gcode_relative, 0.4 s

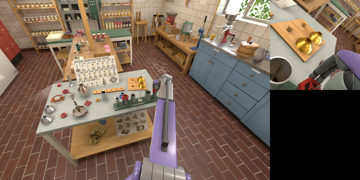R 580 -490 111, 1 2 -100, 94 -33 0, 38, tips 14 18 122, 24 71 123, 6 72 123, -8 29 64, -17 31 57. Base. Camera 24 121 833, 61 -43 -67, -57 -82 0

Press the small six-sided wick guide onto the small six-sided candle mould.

G91 G1 X0.0 Y0.0 Z0.0 A0.0 B0.0 C0.0 S50.8
M100 (thumb) -0.3 -15.4 1.8
M100 (index) 0.7 13.4 0.7
M100 (middle) 0.3 12.9 1.4
M100 (ring) 0.1 -0.1 2.5
M100 (little) -0.9 0.7 1.5
